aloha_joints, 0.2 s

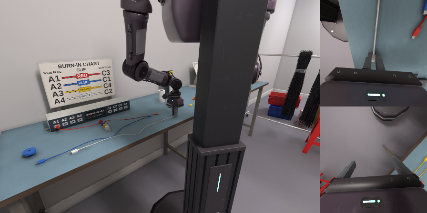R joints -6 -5 36 99 -3 -91 -9, 349 -424 894, 0 0 -100, 42 91 0, 110. L joints 17 7 -49 67 -48 -66 24, 372 -1 797, -1 0 -100, 93 37 -1, 11. Torso joints 915. Base. Camera -533 278 1230, 91 -18 -37, -20 -98 -1
[0.296, 0.117, -0.858, 1.170, -0.831, -1.155, 0.422, 0.10, -0.106, -0.082, 0.635, 1.728, -0.059, -1.595, -0.149, 1.00, 0.915, 0.000, 0.000, 0.000]

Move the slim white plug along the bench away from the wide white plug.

[0.304, 0.112, -0.872, 1.150, -0.814, -1.143, 0.412, 0.00, -0.106, -0.083, 0.635, 1.729, -0.059, -1.595, -0.150, 1.00, 0.915, 0.000, 0.000, 0.000]
